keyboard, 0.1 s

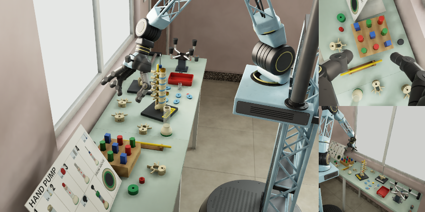R -115 719 1310, -28 87 -42, -83 0 56, 73, tips 0 -49 176, 30 125 157, 0 47 178, -30 121 160. Camera 1815, 1 51 86, 100 -2 0

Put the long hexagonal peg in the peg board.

esc
